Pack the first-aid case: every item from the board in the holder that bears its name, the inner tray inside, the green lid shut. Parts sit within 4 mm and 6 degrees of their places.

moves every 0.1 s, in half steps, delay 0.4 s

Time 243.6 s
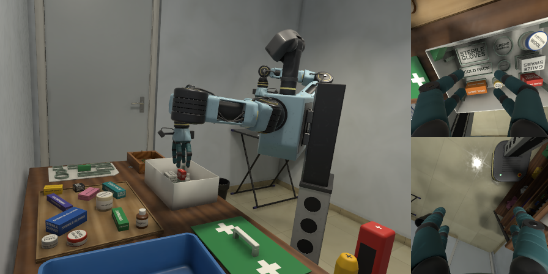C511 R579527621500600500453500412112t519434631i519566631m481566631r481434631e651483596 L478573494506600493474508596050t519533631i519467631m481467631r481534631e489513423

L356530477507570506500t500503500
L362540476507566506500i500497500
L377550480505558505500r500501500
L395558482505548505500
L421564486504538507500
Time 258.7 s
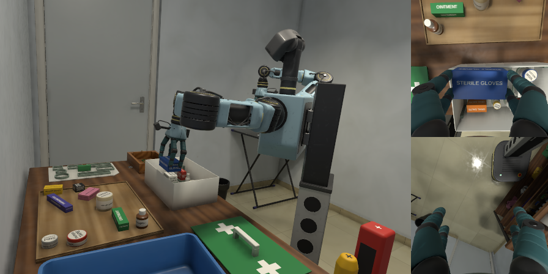C511 R579527621500600500453500412112t519434631i519566631m481566631r481434631e650482596 L473570483485598489450503587088t519553632i519448632m481448632r481553632e495515414

L504548491
L504528493
hold
hold
hold
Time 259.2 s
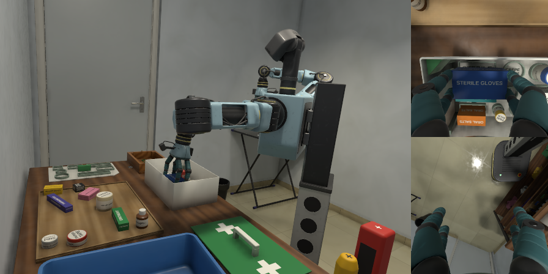C511 R579527621500600500453500412112t519434631i519566631m481566631r481434631e651482596 L477589486487598489448503585088t519553632i519448632m481448632r481553632e492520418

L500498498
hold
L501500496500498500500
L501504494
L502508492499498498500
L502510492
L502510492
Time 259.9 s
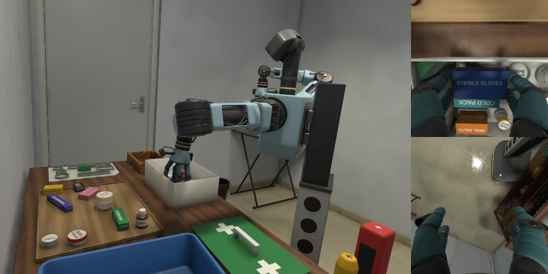C511 R579527621500600500453500412112t519434631i519566631m481566631r481434631e651482596 L477592485487598489448503585088t519553632i519448632m481448632r481553632e493521417

L501510494
L501508494
L501508496
L501508496498500500500
L500510498
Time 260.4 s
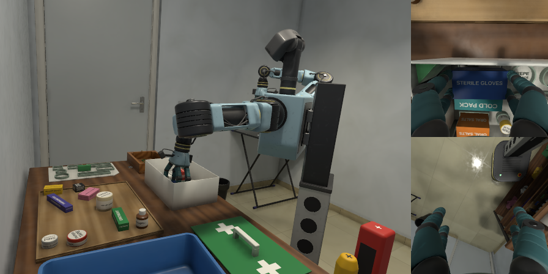C511 R579527621500600500453500412112t519434631i519566631m481566631r481434631e651482596 L477594484488599488447504585088t519553632i519448632m481448632r481553632e493521417

L502510499
L502508500
L502508500
L500510498
L500512498
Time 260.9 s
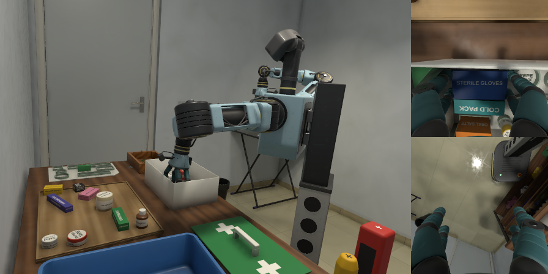C511 R579527621500600500453500412112t519434631i519566631m481566631r481434631e651482596 L477596483488598487447505585088t519553632i519448632m481448632r481553632e493522417

L500514498
L502512500
L502508500
L502504499
hold
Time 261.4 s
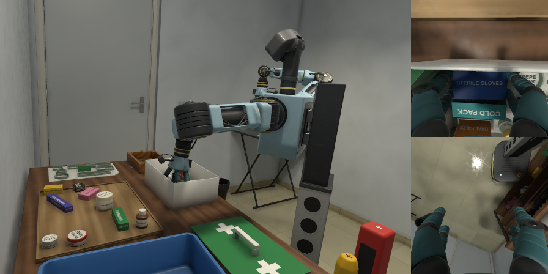C511 R579527621500600500453500412112t519434631i519566631m481566631r481434631e651482596 L477599483488598487447505585088t519553632i519448632m481448632r481553632e493522417

hold
L500500500500500500500
hold
hold
hold
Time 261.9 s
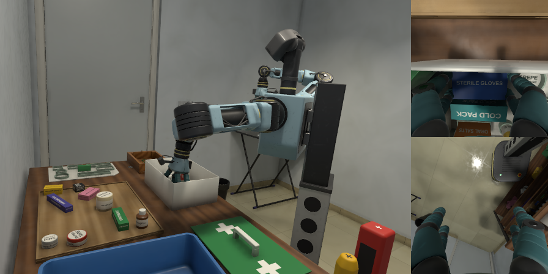C511 R579527621500600500453500412112t519434631i519566631m481566631r481434631e651482596 L477600483488598488447504585088t519553632i519448632m481448632r481553632e492523418

L500500498500500500500
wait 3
Lt500488501i500519501m500518501r500481501
Lt500497501i500505501m500505501r500495501
Lt500501500i500499500m500499500r500501500
Lt500503500i500497500m500497500r500503500
hold
hold
L502496500
L502484500
L502470500r500499500
L501460502500500498500
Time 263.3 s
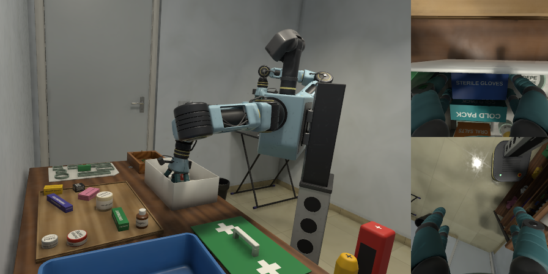C511 R579527621500600500453500412112t519434631i519566631m481566631r481434631e651482596 L477600483488598488447504585095t519556631i519445632m481444632r481556632e493523417

L503456507t500501500i500499500r500499500
L501454506i500498500m500499500r500501500
L501450504t500502500m500498500r500502500
L502446500
L500440498t500494499i500506499m500506499r500494499
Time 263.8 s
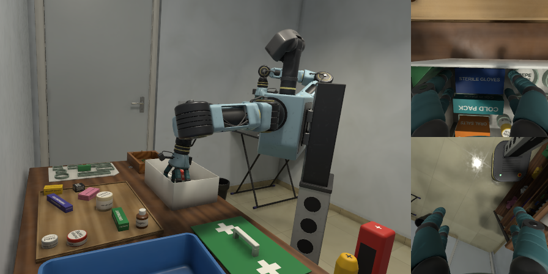C511 R579527621500600500453500412112t519434631i519566631m481566631r481434631e651482596 L477595484488599488447504585095t519556631i519445632m481444632r481556632e493522417

L491426494t500489499i500511499m500510499r500490499
L475420484498500501500t500489500m500510500r500490500
L436436465t500488500i500512500m500511500r500489500
L398464443499500504500t500488500i500512500m500512500r500488500
L373488429499498506500t500499500i500503500m500502500r500498500
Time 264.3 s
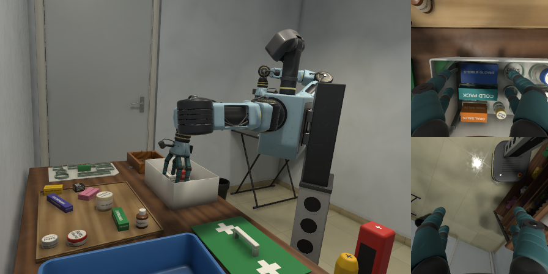C511 R579527621500600500453500412112t519434631i519566631m481566631r481434631e651482596 L477583484488599488447504585093t519555631i519445631m481445632r481554632e494519416

L364506423500498508500t500494500i500511500m500509500r500491500
L362518423498498510500t500497500i500504500m500505500r500496500
L365526426500498510500t500493499i500509499m500509499r500491499e497502505
L377532430498498510500t500487498i500518497m500518497r500482497e491502512
L392538436t500500501i500499500m500500499r500500499e488504516
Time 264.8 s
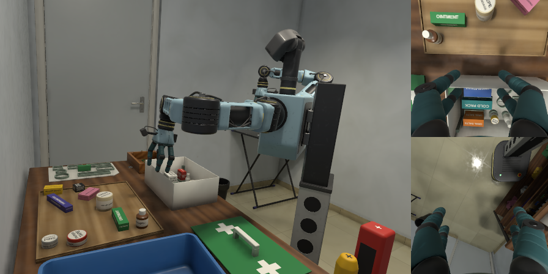C511 R579527621500600500453500412112t519434631i519566631m481566631r481434631e651482596 L458573475487598488447503584065t519541631i519459631m481458631r481541631e497517412

L410542446498500508500t500503501m500496501r500504501e483506519
L428540459500500508500r500509501e483508519
L448538469m500495501e487506513
L466532480m500498500r500502500
L482520488
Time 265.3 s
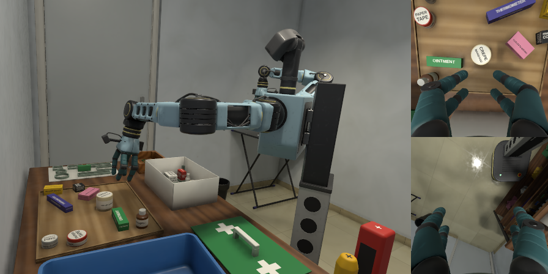C511 R579527621500600500453500412112t519434631i519566631m481566631r481434631e651482596 L431580460483598487445502584045t519532631i519471630m481470630r481530630e495518414

hold
hold
hold
L502502500
L502516499500500502500
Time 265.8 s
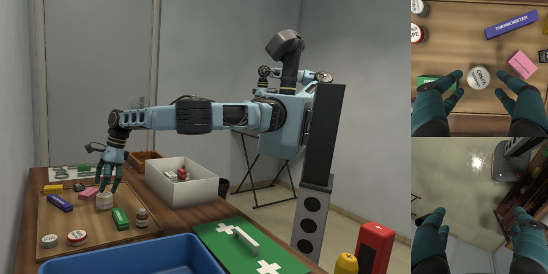C511 R579527621500600500453500412112t519434631i519566631m481566631r481434631e651482596 L422587455481597487445500584056t519536631i519464631m481463631r481537631e493519417

L502530499
L502540499
L502542499500500502500
L502536499
L502526499t500495500i500505500m500505500r500495500
L502514500
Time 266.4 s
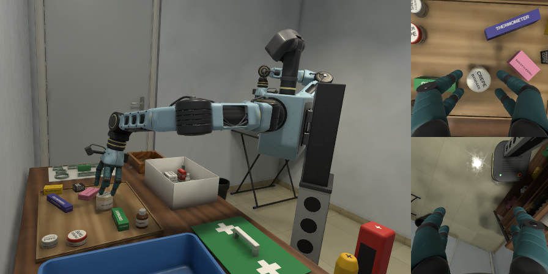C511 R579527621500600500453500412112t519434631i519566631m481566631r481434631e651482596 L422589455480597487445500584056t519536631i519464631m481463631r481537631e493520417

L502506500t500495500i500505500m500505500r500495500
Lt500495500i500505500m500505500r500495500
Lt500495500i500505500m500505500r500495500
Lt500495500i500505500m500505500r500495500
Lt500495500i500505500m500505500r500495500
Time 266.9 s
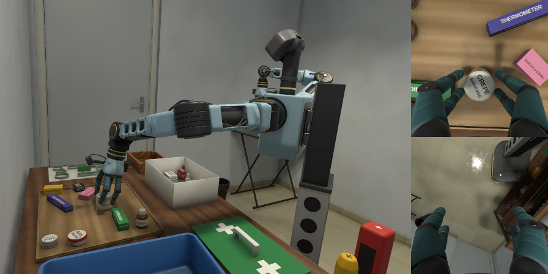C511 R579527621500600500453500412112t519434631i519566631m481566631r481434631e651482596 L422596454479597487445500584051t519533631i519466631m481466631r481534631e492522418

Lt500494500i500505500m500505500r500495500
Lt500499500i500501500m500501500r500495500
Lt500494498i500509498m500510498r500491498
Lt500488496i500519494m500519494r500483494
Lt500483494i500526491m500527490r500475491
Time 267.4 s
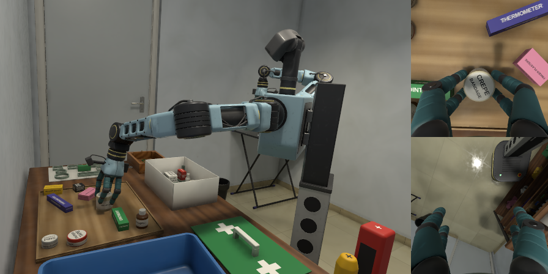C511 R579527621500600500453500412112t519434631i519566631m481566631r481434631e651482596 L422597455479597487445500584038t519527631i519472631m481472631r481528631e492522418

L502494500
L502474500
L503450503
L517424516
L533408534
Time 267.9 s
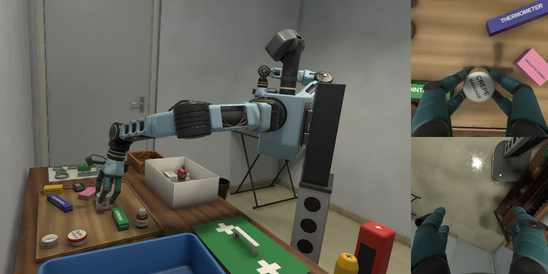C511 R579527621500600500453500412112t519434631i519566631m481566631r481434631e651482596 L422597455479597487445500584032t519523630i519475631m481474631r481525631e492522418

L553402562500502500500
L569408582
L582420597499502498500
L591434605499502498500e482476527
L595450612
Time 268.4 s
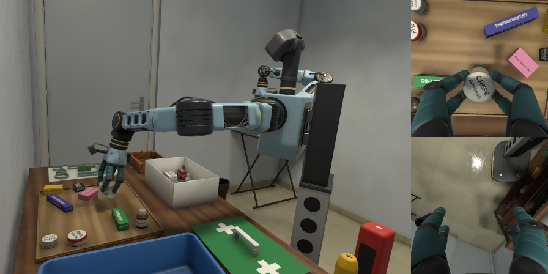C511 R579527621500600500453500412112t519434631i519566631m481566631r481434631e651482596 L424586457479597487445499584031t519523630i519475631m481474631r481524631e494520416

L596462615
L600474618500502498500
L600488616
L592514606
L578540590e469500573
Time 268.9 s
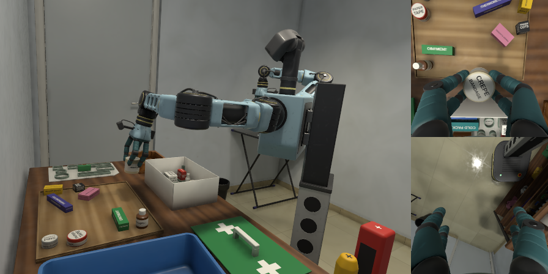C511 R579527621500600500453500412112t519434631i519566631m481566631r481434631e651482596 L441569478478597487447500585031t519523630i519475631m481474631r481524631e491515419

L552572559
L527592527
L509596506
L502586499
L502566499
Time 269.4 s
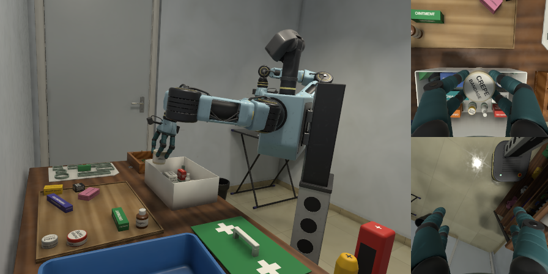C511 R579527621500600500453500412112t519434631i519566631m481566631r481434631e651482596 L460569502478597487448500585031t519523630i519475631m481474631r481524631e484513433

L502548499
L502526499
hold
hold
hold
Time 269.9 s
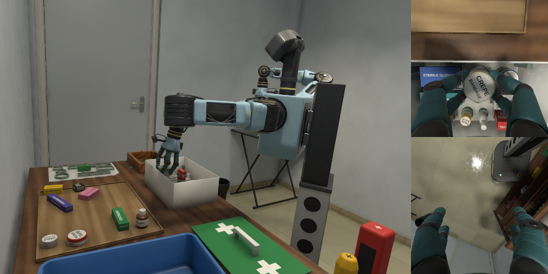C511 R579527621500600500453500412112t519434631i519566631m481566631r481434631e651483596 L463587505479597487448500585031t519523630i519475631m481474631r481524631e482519438

hold
hold
L500500498t499486496
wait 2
L501502496
L499506496500500498500
L499510496
L499510498502502499500
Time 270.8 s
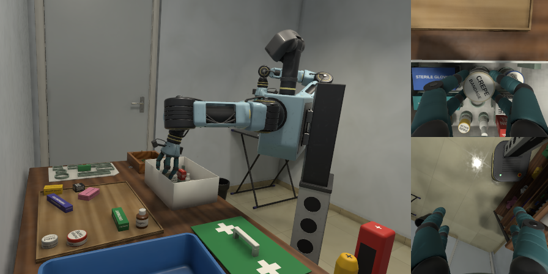C511 R579527621500600500453500412112t519434631i519566631m481566631r481434631e651483596 L463591505479597487448500585032t519523630i519475631m481474631r481524631e482521438

L500510498502502499500
L500510498
L500510498
L500510498
L502510499
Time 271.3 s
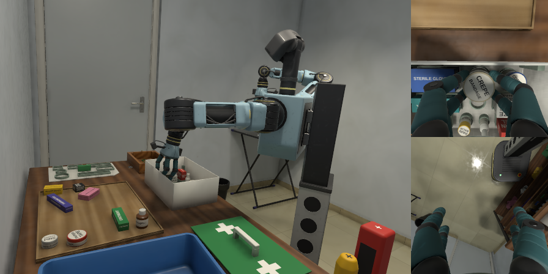C511 R579527621500600500453500412112t519434631i519566631m481566631r481434631e651483596 L463592505480597488448500585032t519523630i519475631m481474631r481524631e482521437

L502510499
L500510498
L500510498
L500512498
L500514498
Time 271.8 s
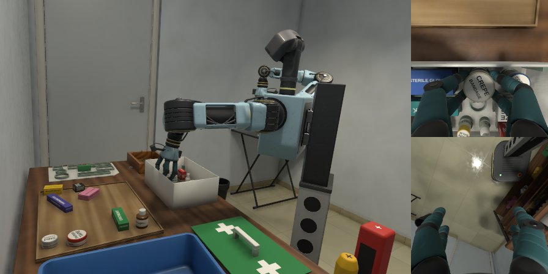C511 R579527621500600500453500412112t519434631i519566631m481566631r481434631e651483596 L463595505480597488448500586032t519523630i519475631m481474631r481524631e482522437

L500516498
L499498498
hold
hold
hold
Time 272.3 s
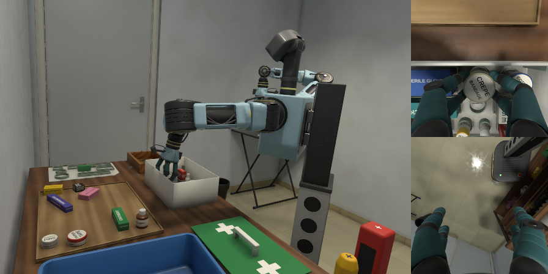C511 R579527621500600500453500412112t519434631i519566631m481566631r481434631e651483596 L463596505480597488448500586030t519523630i519476630m481475631r481525631e482523438

hold
hold
L501500496
L501504496t500487496i501522492m501524491r501476490
L501506496
L500508498
